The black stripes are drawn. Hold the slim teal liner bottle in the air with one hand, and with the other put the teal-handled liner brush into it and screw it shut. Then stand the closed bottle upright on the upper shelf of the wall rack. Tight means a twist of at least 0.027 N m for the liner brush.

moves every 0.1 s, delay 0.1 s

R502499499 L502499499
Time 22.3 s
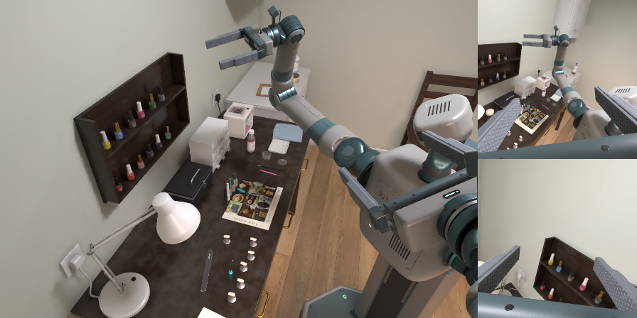C539 R481591501407518467465488593128e548655559 L558577354491526596591462519128e586639271

R502502500 L501503501
R502506501499501499490 L499509503499499500490
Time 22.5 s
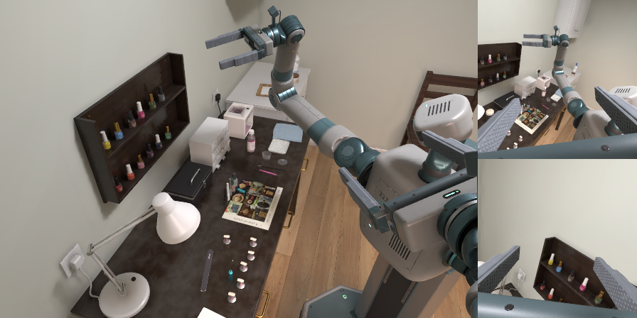C539 R481591501407518467465488593128e548656558 L558577354491526596591462519128e586639271

R501515503 L494522507499498501500
R500526506497502498488 L489535512498496502492
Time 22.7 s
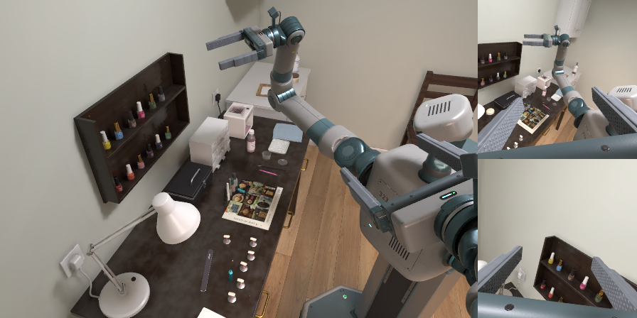C539 R481593502407518468465489593118e546658557 L557580356490527596591463520118e586641271

R499538509496503496500 L484548516497495502500
R498548511496504495489 L481556519496494502491
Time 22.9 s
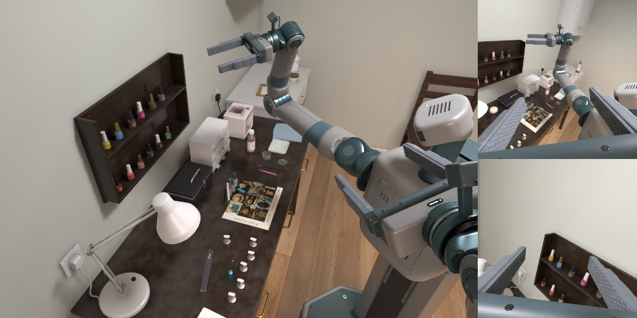C539 R481600503407519469466491594108e539666554 L554588358487528595590464523110e586647270

R499553512496505494500e476552478 L481560521496494502500
R500556512495505494489e493553486 L482561521496494503491
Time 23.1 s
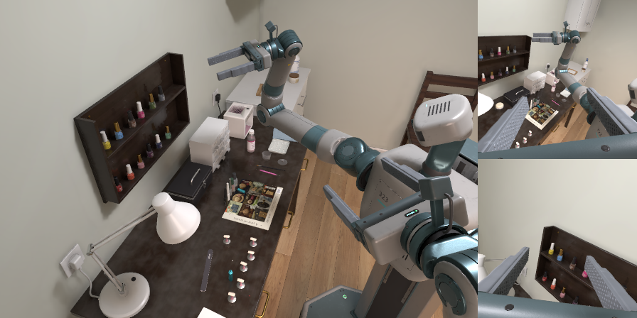C539 R480609505407521470469495595097e533675549 L550598362483530594590466528101e586654269

R501557513495505493500e509551495 L482562521496494503500
R502557514495505492489e517549499 L482561521495493503492
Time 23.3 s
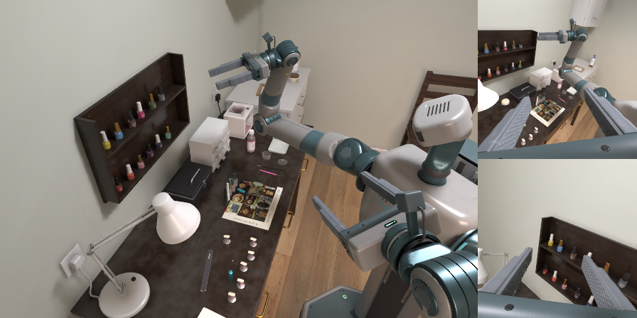C539 R480619507407523472471499596086e534685547 L547609366479532592589468532092e587660268

R502557514496505491500e525545503 L481562522495493502500
R503557513496505490494e531541506 L480561521495493502495
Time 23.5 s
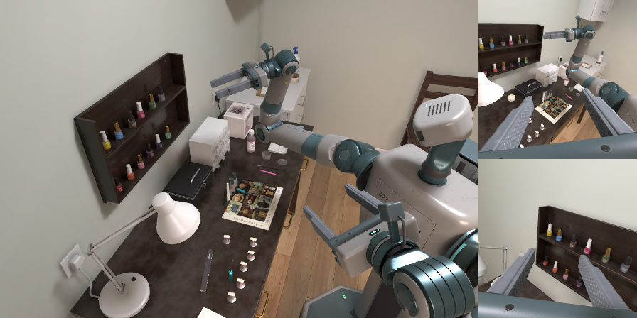C539 R480630510407527474474504596075e537693547 L543621370474534590588471537084e587666267

R504558513496505489500e538536509 L480562521496494502500
R506558513496505487494e541531511 L480562520496494503495
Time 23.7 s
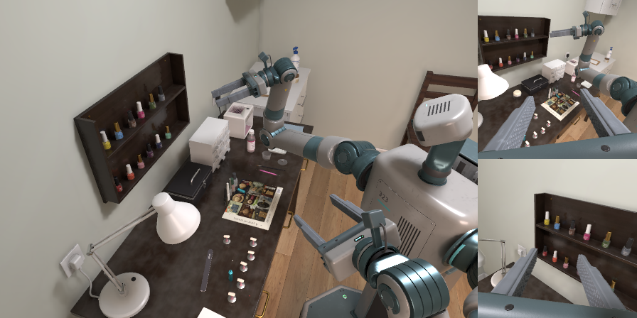C539 R480640512408532476477508597069e544700548 L539632374470536588587472541079e587672268

R508558513497504486500e547525514 L480562521496494503500
R510558513497504485494e550518515 L481561521496493502495
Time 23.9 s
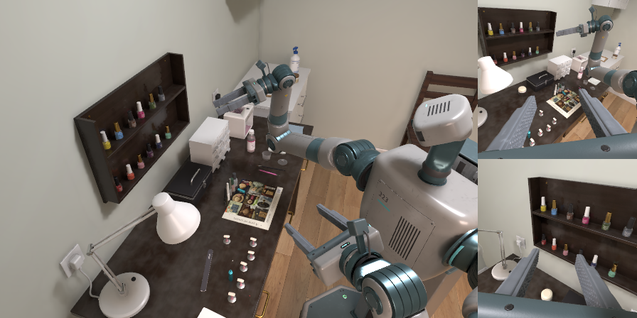C539 R481650514411539478481512597063e552706550 L535643378466538586586475544074e588678269

R511558513497504483500e552511517 L481561521496493502500
R513558512497504482494e548507515 L481561521495493502496
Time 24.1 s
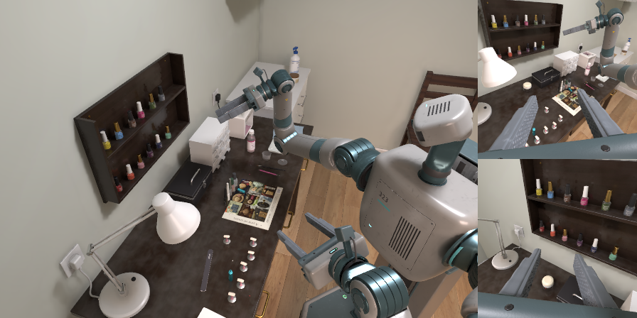C539 R482661517414547479484515598057e561709553 L531654382462539584584477549069e587684270

R514557511497505482500e543504512 L480561521495493503500
R515558511498506482494e542502511 L480561521495493503495
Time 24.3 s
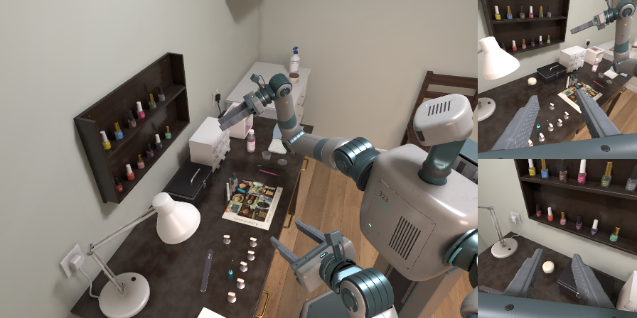C539 R485672519419556480489519598051e569710555 L528665386458541581583480553065e587690272

R517557511499507482500e539502509 L480561520496493503500
R518557511499508483500e541499509 L481561520496494502500
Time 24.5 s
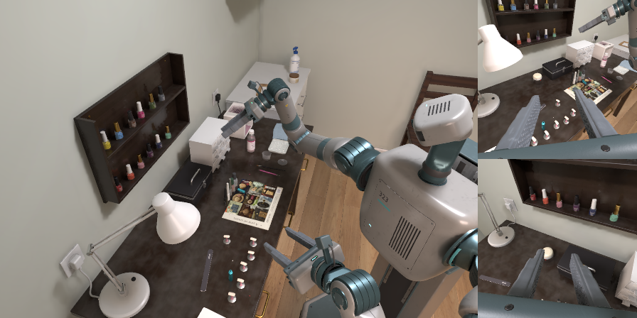C539 R487682521425564483495521598045e576710557 L524676389454542578581483556060e586696275

R520556511500509485500e538500506 L480561520496493502500
R520556511501510486500 L480561520496493502500
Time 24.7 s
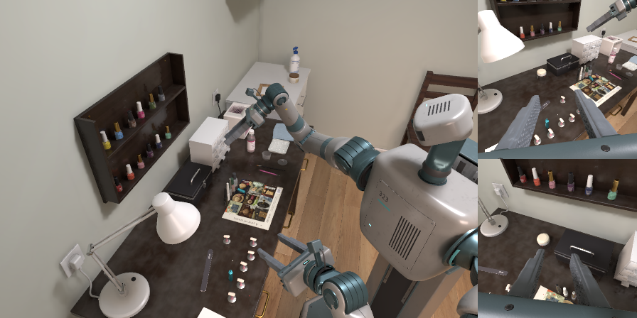C539 R490692523431571486502521598045e584710558 L520687393451544576579485560060e586703279

R522555510503511487500e533502503 L480561521495493503500
R522555510503512488500e534498503 L480561521495493503500
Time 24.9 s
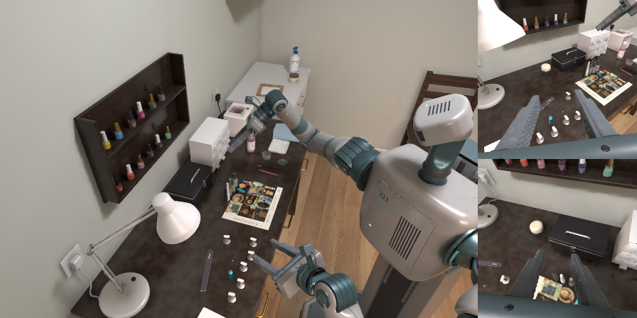C539 R494702525436576491510520598045e589711558 L516698397448545572577488563060e586711283

R524554509504513489500e533498502 L480561520495493502500
R525553509505514490500 L481561520496493502500
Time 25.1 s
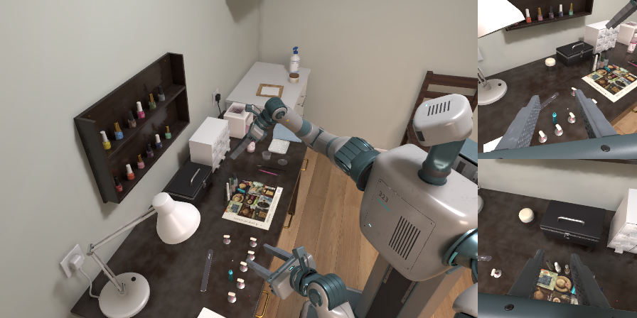C539 R497712527441581498519516597045e596711559 L512709401444546569574491567060e586718289

R525553508506514491500 L480561520496493502500
R525553508506515491500 L480562521496493503500
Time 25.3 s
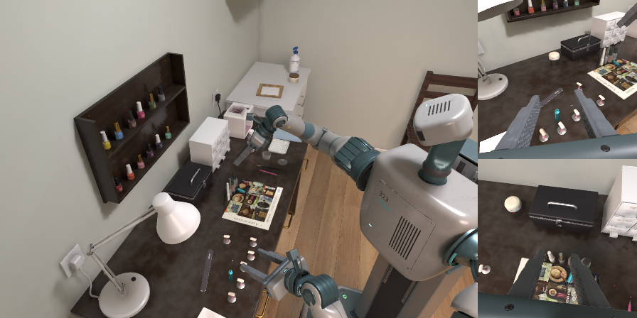C539 R502722528446584506529512595045e600712558 L509720404441547565571493570060e587726295

R524549508506514492500 L481559520496493503500
R522543507505512493500 L483555518496494502500
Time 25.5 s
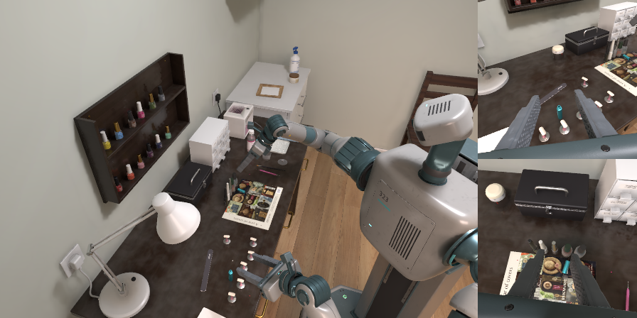C539 R506731530451586514538506592045e604714557 L505731408437548562569496572060e589733301

R518533505504509494500e509503498 L486544514497495502500
R513523503503507496500e505500500 L490532510497496501500
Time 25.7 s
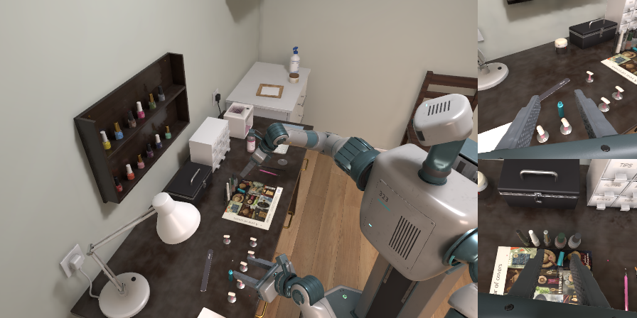C539 R509738531456588519544503590045e606715556 L502740411435548559567498575060e591738306

R508512502502504497500e501499501 L494518506
hold
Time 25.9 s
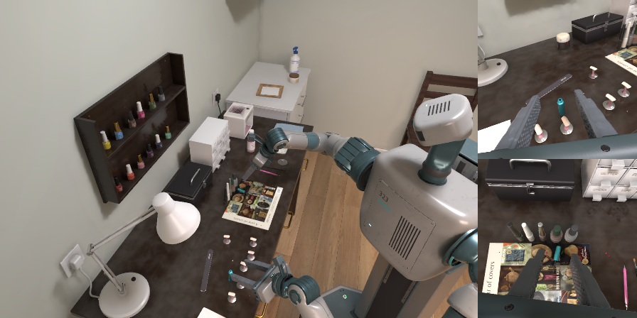C539 R511741532458588522547500589045e606715556 L501744413434549557565500576060e591741309

R502500500
hold
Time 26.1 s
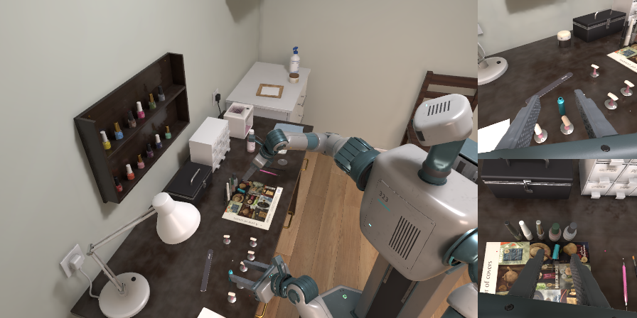C539 R511742532459588522547500588045e606715556 L500745413434549557565500576060e592741310

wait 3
R502498499 L502498499
hold
L502498499
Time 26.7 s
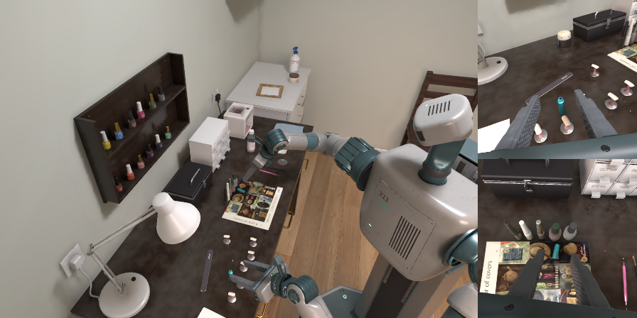C539 R511742532459588522547500588045e606715556 L500744413434549557565500576060e592741310

hold
hold
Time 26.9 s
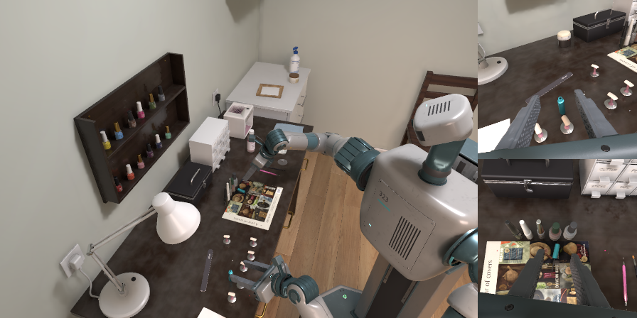C539 R511742532459588522547500588045e606715556 L501744413434549557565500576060e592741310

R500503501500501500500 L500502501500499501497
R498510501500501500493 L499507503500499501489
R495522503500502501500 L497517506
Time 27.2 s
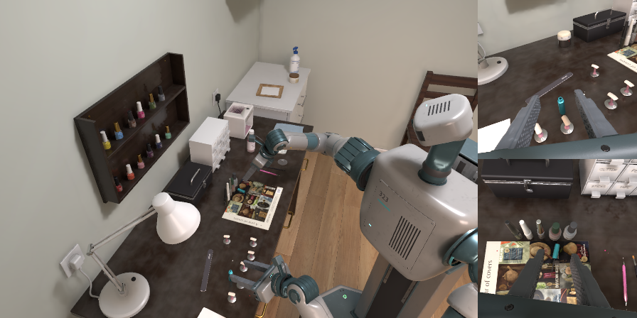C539 R511742532459588522547500588045e606716556 L500745413433549556565500576049e592742310

R493532504500503501490 L494525508500498500490e505510512
R491539505500504501500 L491530510500497500500
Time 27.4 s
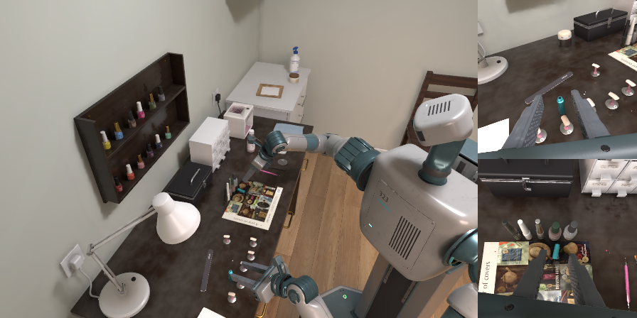C539 R510747532459588523548500588033e607718555 L499748414433548556564500577039e593743312

R490541506500504500497 L490531510500497500497
R491536505500503500500e501511493 L490527510
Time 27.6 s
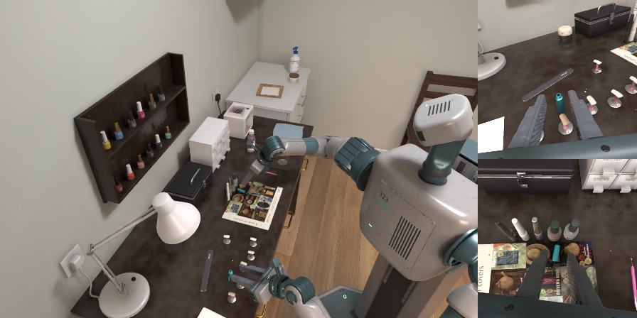C539 R508754533459588524551500586030e608721553 L498754416432549555563500578036e594746316

R493528504e501508495 L490521509500498501500
R495520503500501501500e501506496 L490515509
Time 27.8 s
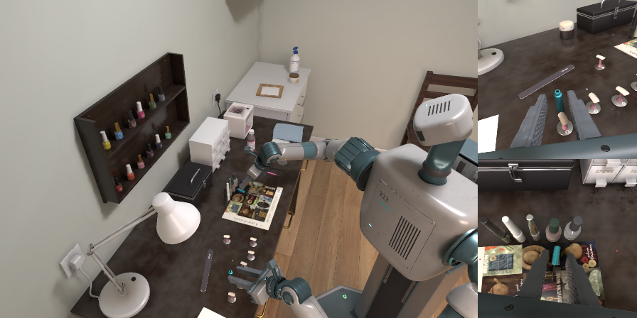C539 R506761534460588525552500585030e608722552 L496759418431549554562500578036e594747318

R496515503e501505496 L490511510
R496512503 L490507509
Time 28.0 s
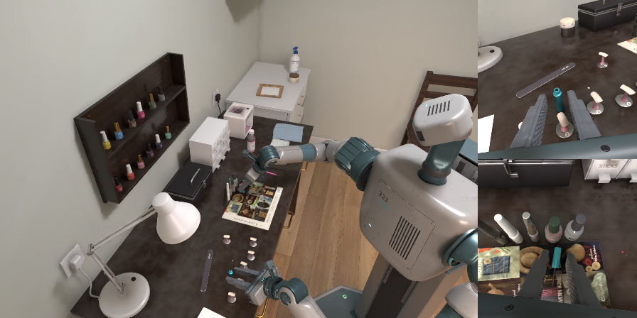C539 R505764535460588525552500585030e608723551 L494761420431548554561500579036e594748321

R496510502 L492506506
L495503504
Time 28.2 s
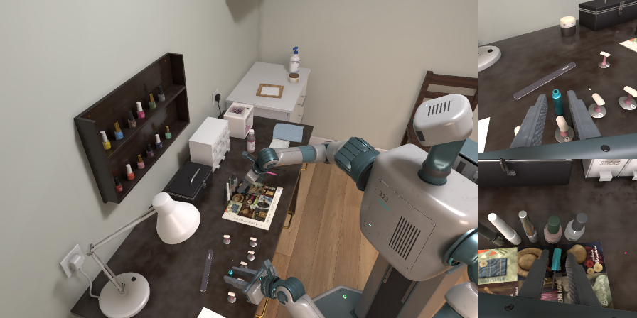C539 R504767536460588525553500585030e608724551 L492763421431548553561500579036e593748323

hold
R501499500
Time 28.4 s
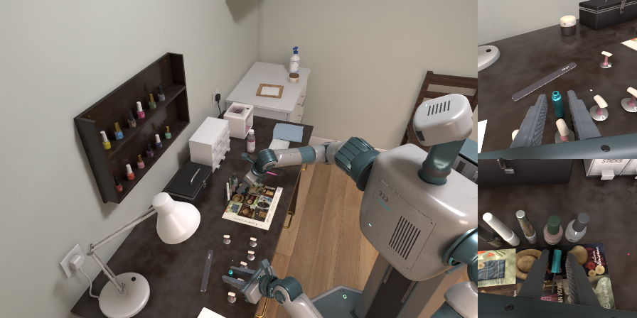C539 R503768536460588525553500585030e608724550 L491764422431548554561500579036e593748323

hold
hold
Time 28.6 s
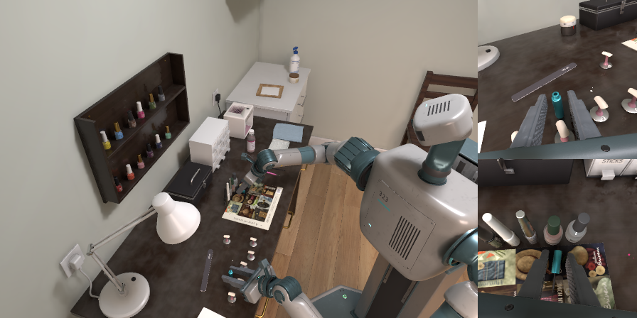C539 R503768536460588525553500585030e608724550 L491764422430548553561500579036e593748323

R501499500500500500492 L501499499500500500492
hold
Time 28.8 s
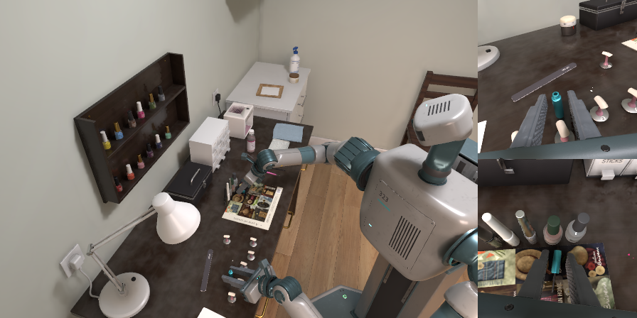C539 R503768536460588525553500585026e608724550 L491764422430548553561500579036e593748323

R501499499500500500492 L501499499500500500492
hold
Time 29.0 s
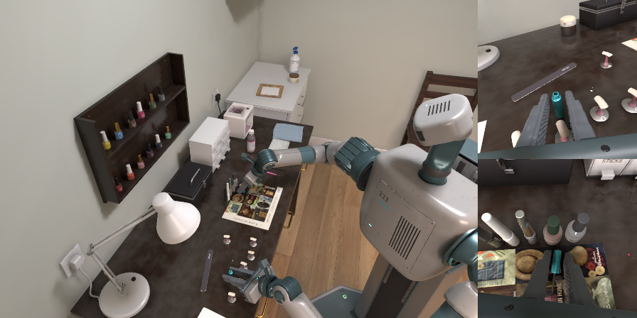C539 R503768536460588525553500585014e608724550 L491764422431548553561500579020e593748323

R501499499500500500494 L501499500500500500492
hold
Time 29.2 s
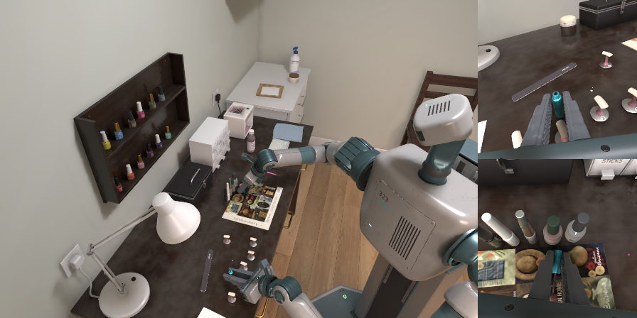C539 R503768536460588525553500585013e608724550 L491764422431548553561500579015e593748323

L501499500500500500494
hold
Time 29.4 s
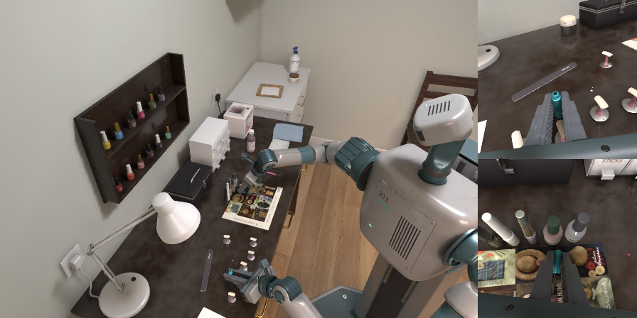C539 R503768536460588525553500585012e608724550 L491764422431548553561500579015e593748323

R501495499500500500495 L501498499
R502489499 L501497499
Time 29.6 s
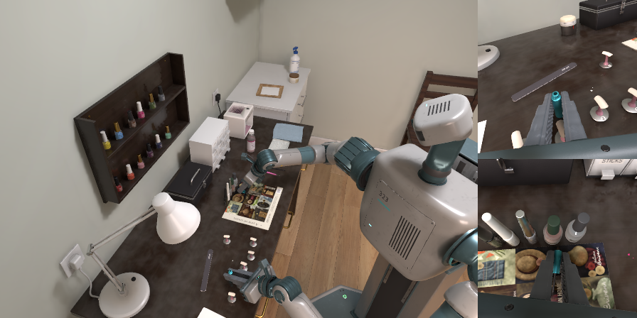C539 R503768536460588525553500585012e608724551 L491764422431548553561500579015e593748323

R504476498 L501494499
R507462497 L501491500
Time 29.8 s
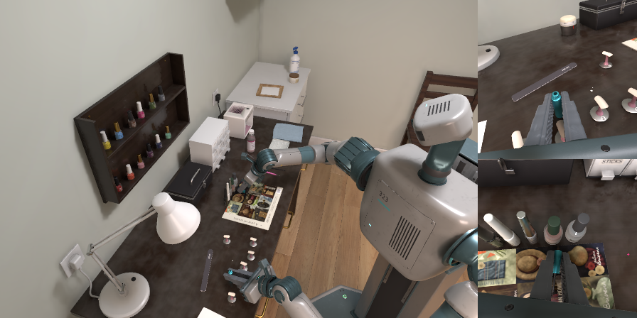C539 R504766536460588525553500585012e607723551 L491763422431548553561500579015e592748323

R507449493500499500500 L501487500
R505441488499497500500e480480514 L502484500
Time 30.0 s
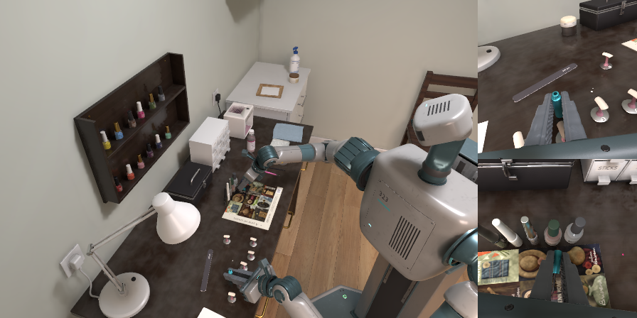C539 R505759535460588525552500585012e606721553 L490762422431548553561500579015e592747323

R497441478498492500500 L502480500
R488446467497487500500 L501477499
